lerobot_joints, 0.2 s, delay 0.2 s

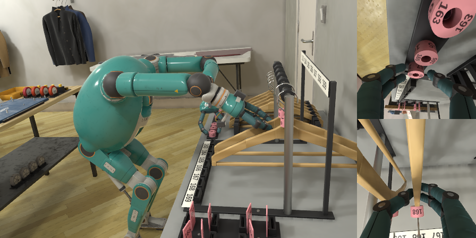R joints 125 93 -97 62 123 -35 -108, 743 -547 195, 82 8 -57, -8 100 2, 6, tips 0 -11 145, 12 12 146, -12 11 146. L joints 116 41 -81 104 -104 52 109, 495 -121 0, 15 -52 -84, 96 29 0, 42, tips 0 30 145, 12 -29 146, -12 -28 146. Torso joints 300. Base. Camera 752 -1447 547, -28 90 -33, 96 26 -10
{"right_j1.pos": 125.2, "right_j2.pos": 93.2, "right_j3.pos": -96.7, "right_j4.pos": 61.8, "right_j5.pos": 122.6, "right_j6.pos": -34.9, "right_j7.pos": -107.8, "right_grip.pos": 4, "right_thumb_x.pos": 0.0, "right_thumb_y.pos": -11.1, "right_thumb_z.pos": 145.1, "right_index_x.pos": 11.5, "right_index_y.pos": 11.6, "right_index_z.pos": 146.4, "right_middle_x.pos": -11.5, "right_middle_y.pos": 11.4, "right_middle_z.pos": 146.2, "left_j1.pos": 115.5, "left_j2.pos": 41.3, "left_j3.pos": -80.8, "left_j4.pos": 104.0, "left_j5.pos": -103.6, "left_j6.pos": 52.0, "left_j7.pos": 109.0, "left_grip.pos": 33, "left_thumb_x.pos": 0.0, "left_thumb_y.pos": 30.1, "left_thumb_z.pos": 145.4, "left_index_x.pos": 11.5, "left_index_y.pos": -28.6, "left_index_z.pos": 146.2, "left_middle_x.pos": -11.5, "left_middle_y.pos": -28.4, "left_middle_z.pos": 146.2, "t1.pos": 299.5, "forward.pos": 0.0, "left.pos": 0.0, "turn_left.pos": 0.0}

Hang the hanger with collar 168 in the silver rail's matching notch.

{"right_j1.pos": 124.4, "right_j2.pos": 93.1, "right_j3.pos": -96.1, "right_j4.pos": 61.4, "right_j5.pos": 123.8, "right_j6.pos": -35.1, "right_j7.pos": -109.2, "right_grip.pos": 0, "right_thumb_x.pos": 0.0, "right_thumb_y.pos": 14.0, "right_thumb_z.pos": 131.0, "right_index_x.pos": 11.5, "right_index_y.pos": -10.4, "right_index_z.pos": 135.8, "right_middle_x.pos": -11.5, "right_middle_y.pos": -11.4, "right_middle_z.pos": 133.6, "left_j1.pos": 115.5, "left_j2.pos": 41.3, "left_j3.pos": -80.8, "left_j4.pos": 103.9, "left_j5.pos": -103.7, "left_j6.pos": 52.0, "left_j7.pos": 109.0, "left_grip.pos": 33, "left_thumb_x.pos": 0.0, "left_thumb_y.pos": 30.3, "left_thumb_z.pos": 145.4, "left_index_x.pos": 11.5, "left_index_y.pos": -28.7, "left_index_z.pos": 146.1, "left_middle_x.pos": -11.5, "left_middle_y.pos": -28.5, "left_middle_z.pos": 146.2, "t1.pos": 299.6, "forward.pos": -0.1, "left.pos": -0.2, "turn_left.pos": 0.0}
